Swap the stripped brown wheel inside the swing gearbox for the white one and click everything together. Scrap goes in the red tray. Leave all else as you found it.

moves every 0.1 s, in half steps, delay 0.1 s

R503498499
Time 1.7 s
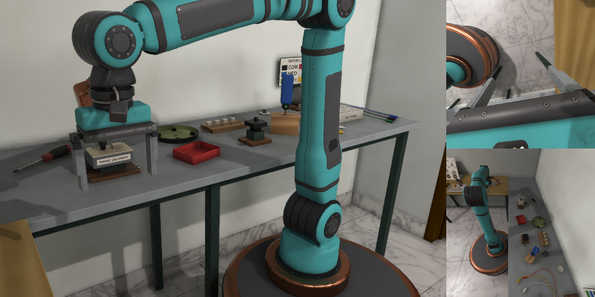C520 R460572397500600500418500443110

E502509
E508532
E517565
E526600
E533628
E537644
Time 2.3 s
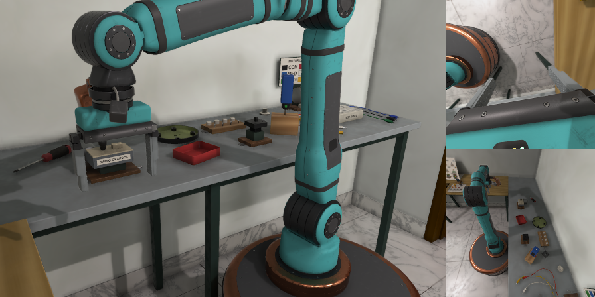C520 R460572397500600500418500443110

E538646
E534633
E527606
E518569
hold
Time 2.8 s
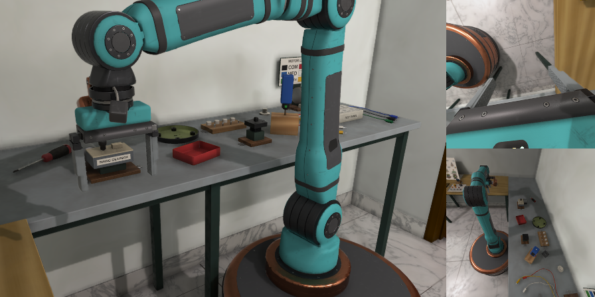C520 R460572397500600500418500443110

hold
hold
hold
hold
hold
R494498520500490500460
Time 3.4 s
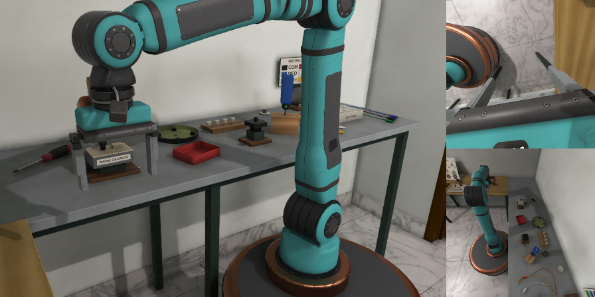C520 R460572397500600500418500443110

R485498543500480500460
R474500572500466500460
R468500589499458502462
R462502599499454502500
R462502601501452501500
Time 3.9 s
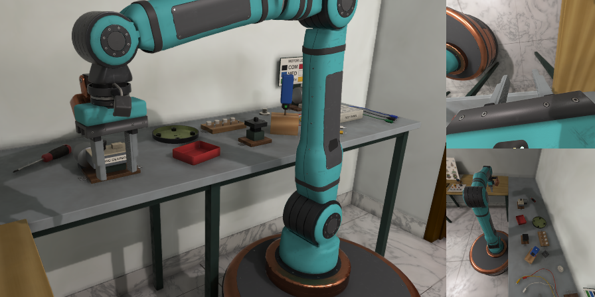C520 R456572406500600500427500431038

R462502603501450501500
R462502602501450502500
R462502604501450502500
R463502603501452502500
R461502602501452502500
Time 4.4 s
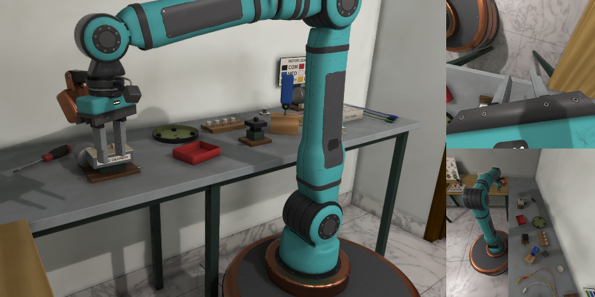C520 R448573427500600499456499410038

R462502602501450502500
R460502602502450499500
R462504602502450500500
R461504602502452500500
R462504602500452502500
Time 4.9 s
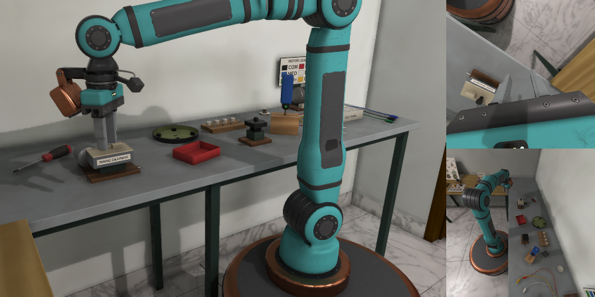C520 R439574449501600499490500401038

R461502603500450502500
R462502603502450502500
R463504603502450502500
R462506603502450500500
R463508602502452501500
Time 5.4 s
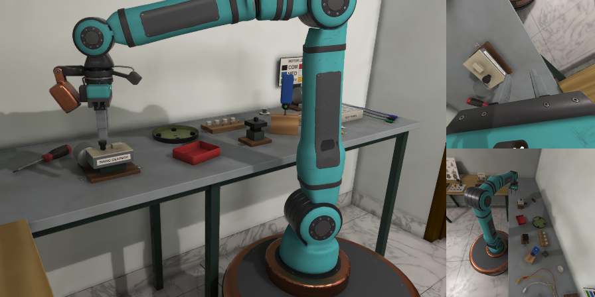C520 R431575470500600500525500403038

R463510597502454501500
R470510581502460501500
R478510561500470500500
R489510535500482500500
R494510517
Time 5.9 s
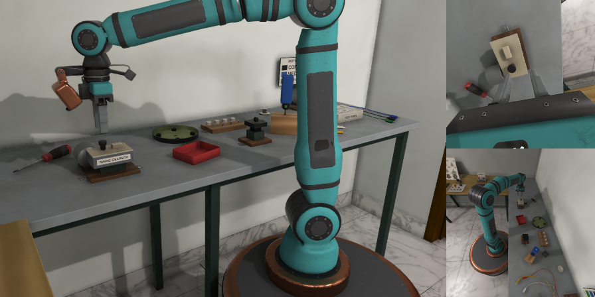C520 R423578489500600500554500416038

R499508504
hold
hold
hold
R503496499
hold
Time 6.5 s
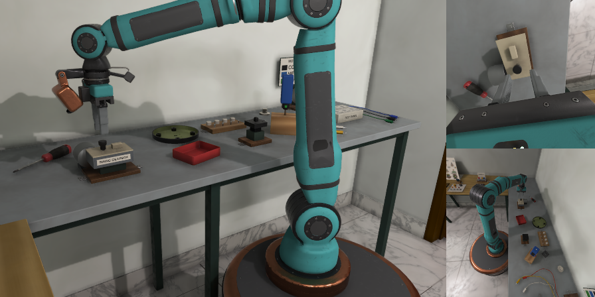C520 R422579491500600500557500418038

R503494499
R506494499
hold
hold
hold
R498514506
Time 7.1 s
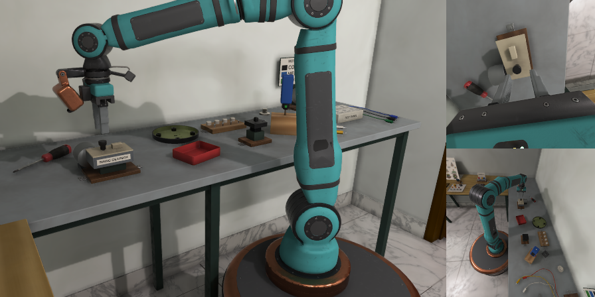C520 R423579491500600500557500418038

R496534512
R495552514
R499560509
R502548504502500501500
R504534501
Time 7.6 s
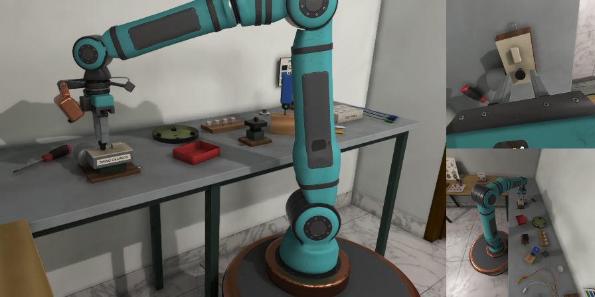C520 R422588493500600500557500418038

R503516499
hold
hold
R503498499500500500462
hold
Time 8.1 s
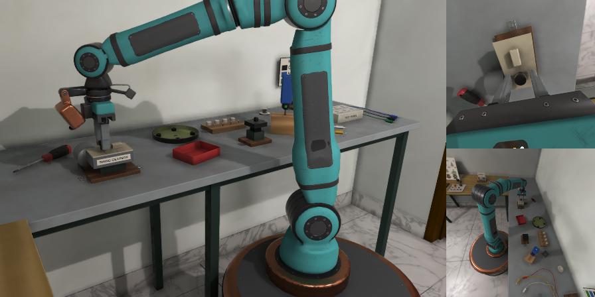C520 R422591493500600500557500418038

hold
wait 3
R503488499
R503476499
R501462496
R496450488
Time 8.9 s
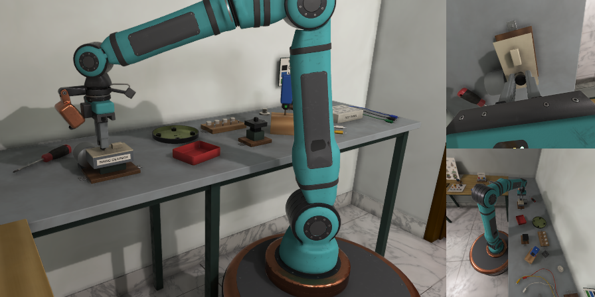C520 R422590493500600500557500418021

R479462464
R462476439
R446498419
R444522413
R451556423
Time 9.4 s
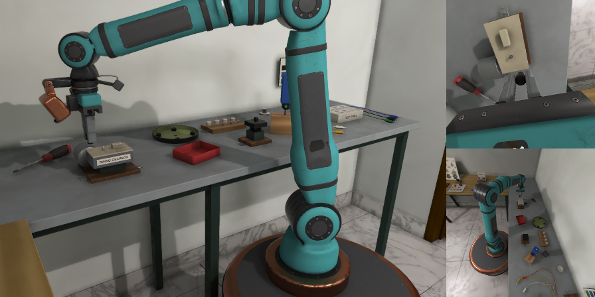C520 R415584483500600501557500418021

R463586441
R477604462
R489604480
R497584491
R501560496
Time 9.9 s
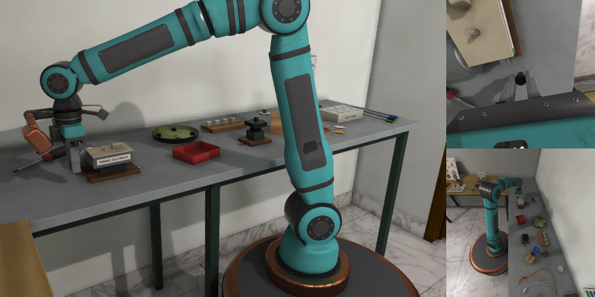C520 R408605473500600500557500418021

R503536499
R503522499
hold
hold
hold
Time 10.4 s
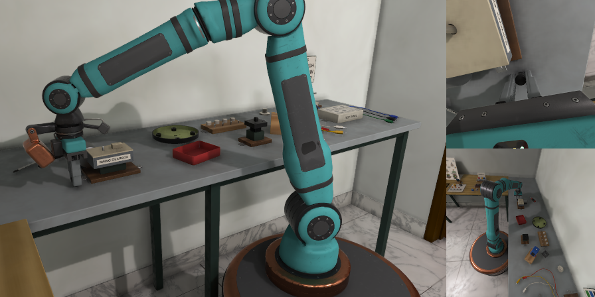C520 R408610473500600500557500418021

R503500499500500500518
hold
hold
hold
R503486499
R503468499
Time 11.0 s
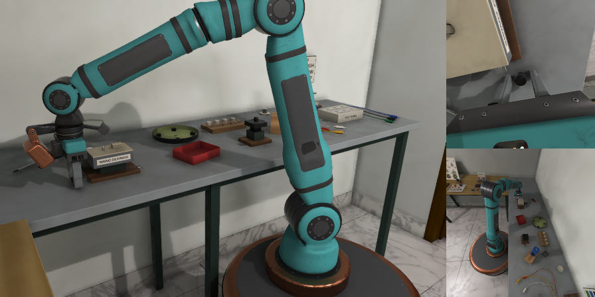C520 R408610473500600500557500418039

R503438499500500500493
R503408502
R509384508
R518374520
R532380534
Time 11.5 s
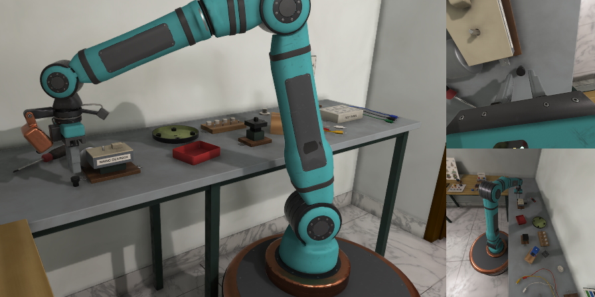C520 R409598473500600500557500418032

R550400554
R565428574
R577458589
R580482592
R576498587
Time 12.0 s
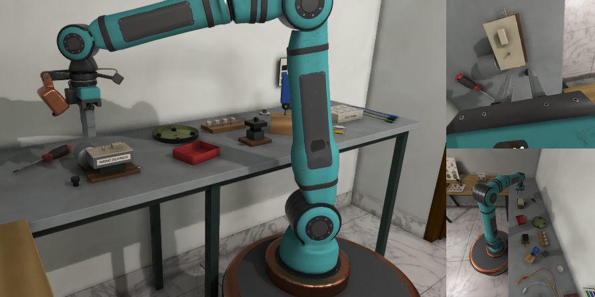C520 R418579485500600500557500418032

R563510570
R541520546
R521522522
R509522508
R503512502
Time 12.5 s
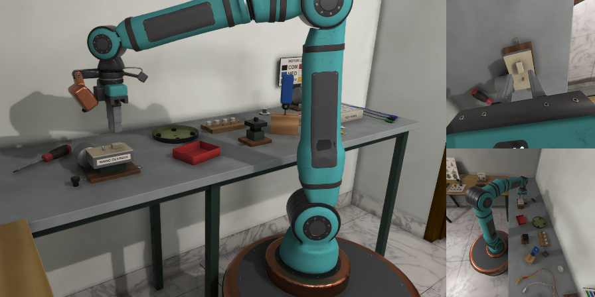C520 R430581498500600500557500418032

hold
R503500499
hold
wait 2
R503514499
R503530499499500502500
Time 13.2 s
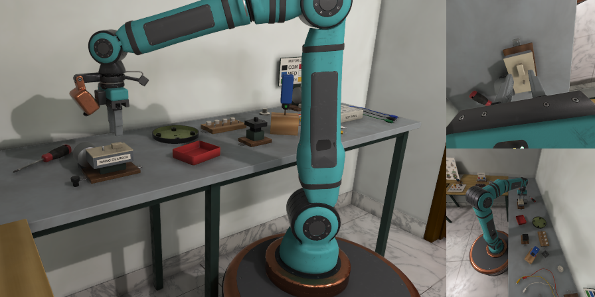C520 R430583499500600500557500418032

R501544498
R501546498
R501538498
R503528499
hold
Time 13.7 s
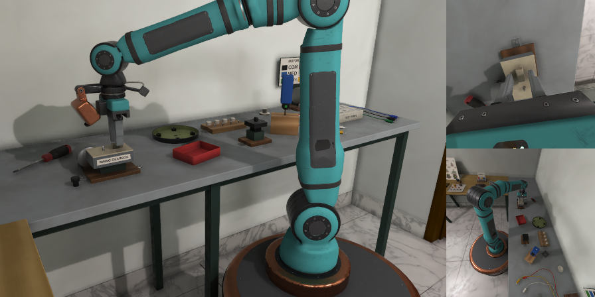C520 R430591498500600500557500418032

hold
hold
R503498499500500500468
hold
hold
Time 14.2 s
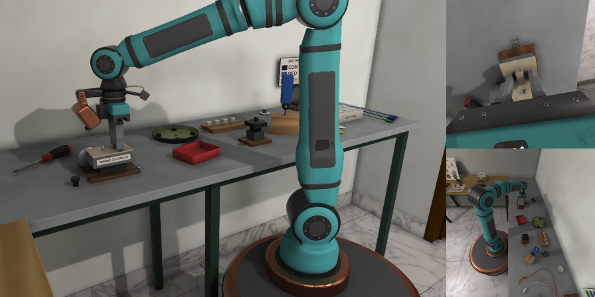C520 R430593499500600500557500418026

hold
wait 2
R503486499
R503474499
R504454498
R506444495
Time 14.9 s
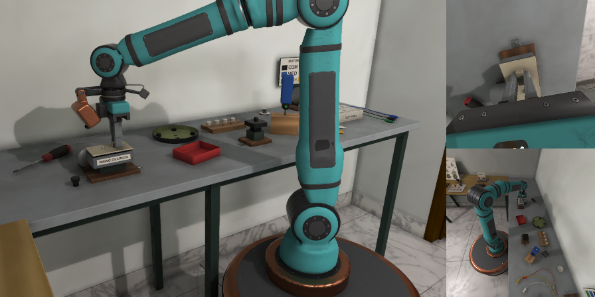C520 R430591499500600500557500418014

R518450474
R537464450
R556486422
R566506407
R564544411
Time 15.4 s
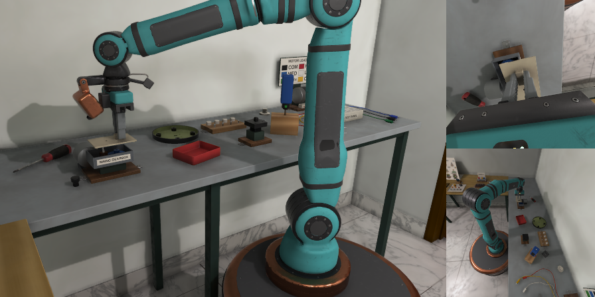C520 R436584490500600500557500418014

R553576427
R534604451
R520612470
R512596486
R507570493
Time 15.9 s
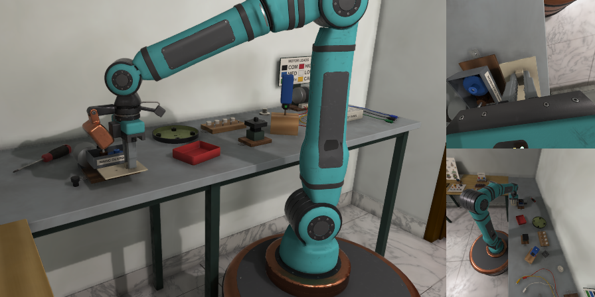C520 R444601478500600500557500418014

R504542498
R503524499
hold
hold
hold
R503498499
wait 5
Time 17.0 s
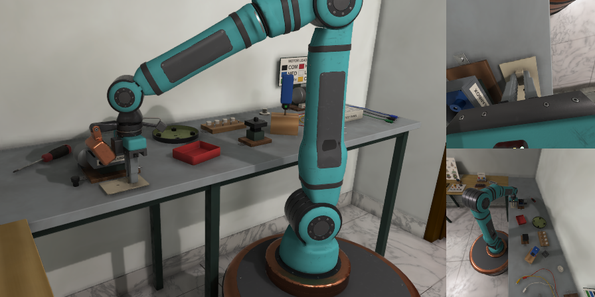C520 R445609477500600500557500418014

hold
hold
R503498499500500500516
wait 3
R500492500
R500478500
R500456500
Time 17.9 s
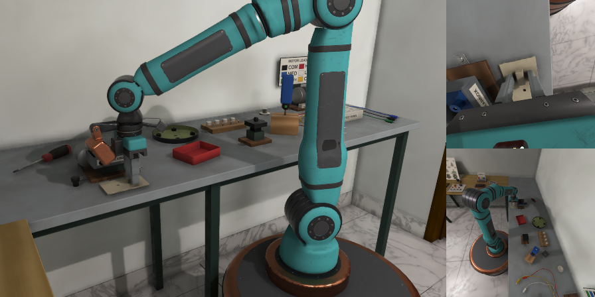C520 R445609477500600500557500418030

R501424503
R497396508
R487384523
R473388540
R456416564
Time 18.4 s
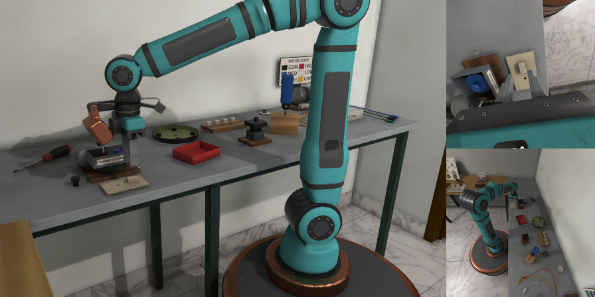C520 R443592479500600500557500418030

R443446582
R438480591
R442500584
R459514559
R479522534
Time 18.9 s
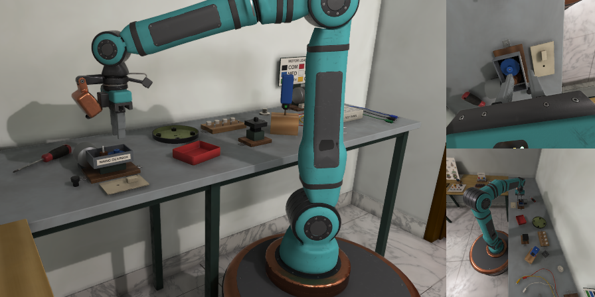C520 R431584495500600499557499418030

R494522513
R501516503
hold
R503502499
hold
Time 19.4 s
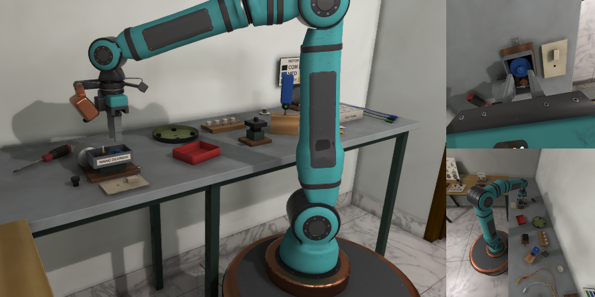C520 R429588498500600500557500418030

hold
hold
R503514499
R503532499
R503546499
R503548499
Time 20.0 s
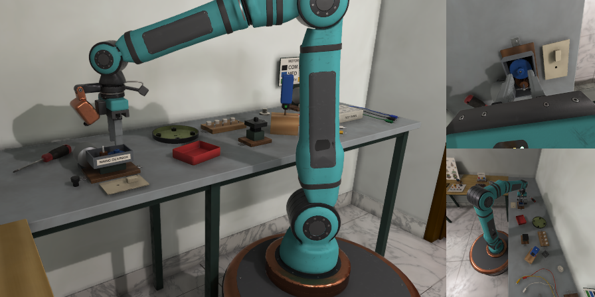C520 R430591498500600500557500418030

R501536498
R503526499
hold
hold
hold
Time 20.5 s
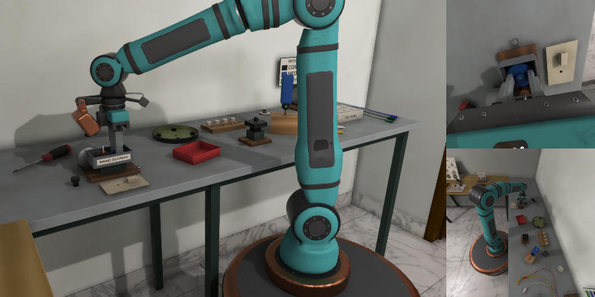C520 R429598498500600500557500418030

R503498499502500501470
hold
hold
R503498499500500500500
hold
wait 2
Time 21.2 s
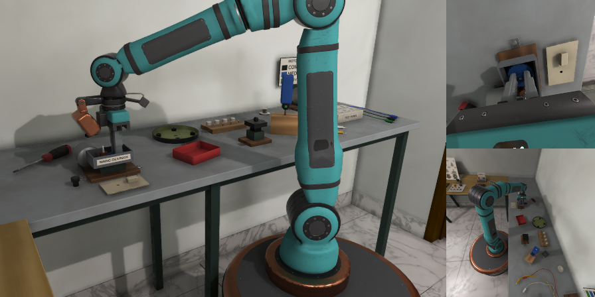C520 R429598498500600500557500418016

hold
hold
R500500500
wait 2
R503480499
R503458499
R503428499
R501414496
R496424478
R487444455
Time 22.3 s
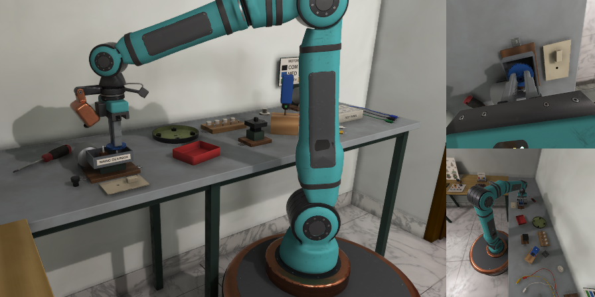C520 R429589498500600500557500418016

R475470420
R466486391
R460498371
R460512368
R463542377
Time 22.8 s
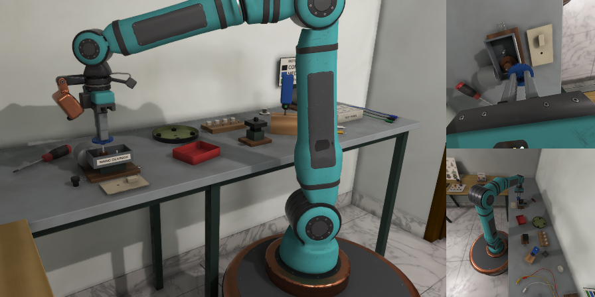C520 R424582482500600501557501418016

R468572395
R476600423
R485612451
R495600475
R500576490
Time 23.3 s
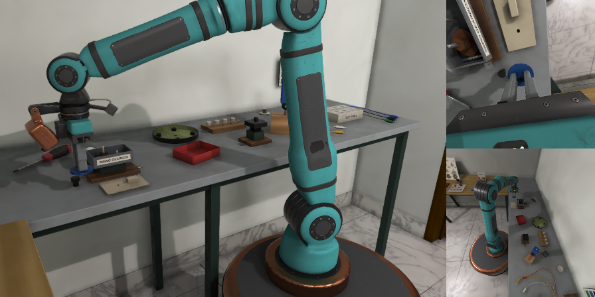C520 R417600461500600501557500418016

R502546497
R501526498
R503512499
hold
hold
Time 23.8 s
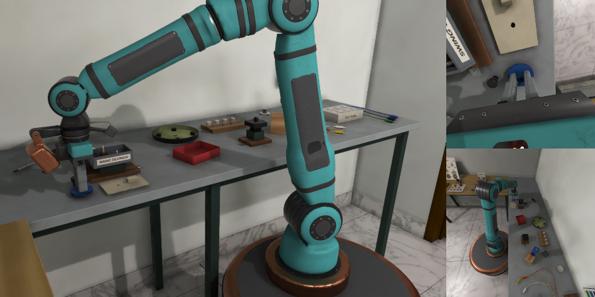C520 R417608461500600500557500418016

R503498499
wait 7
R503498499500500500514
hold
hold
hold
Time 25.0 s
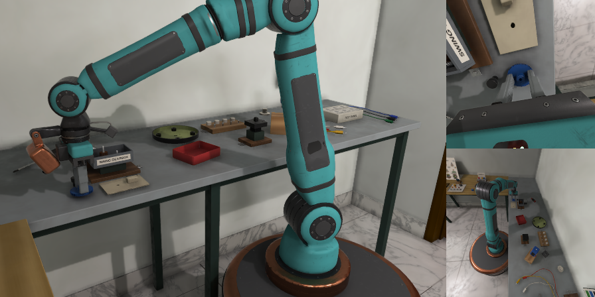C520 R417608461500600500557500418030

hold
R501484498
R501466498500500500503
R502434504
R503402509
R508384530
R510382556
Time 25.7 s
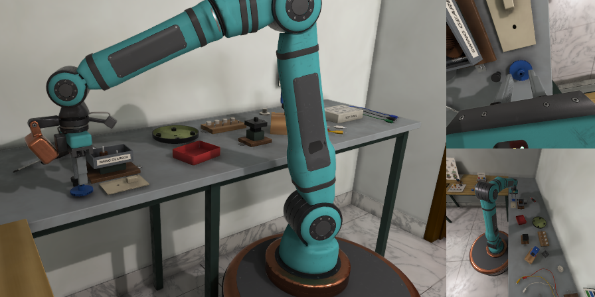C520 R417600461500600500557500418033

R515408588
R519440613
R520472626
R522494627
R518508605
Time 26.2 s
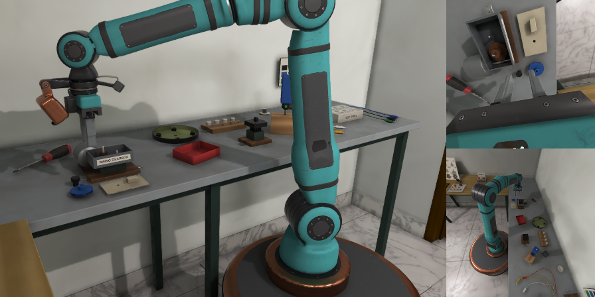C520 R419583478500600500557500418033

R513520570
R508524535
R504522512
R502512504
hold
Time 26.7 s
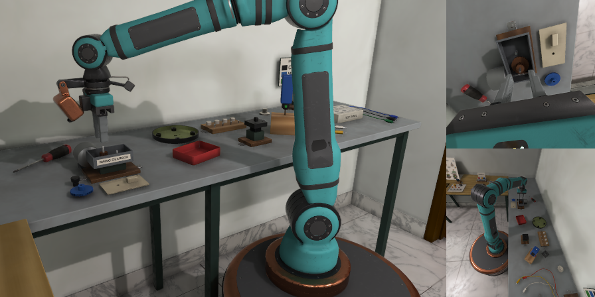C520 R422586493500600500557500418033

R503500499
hold
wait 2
R503516499
R504534501
R504550501
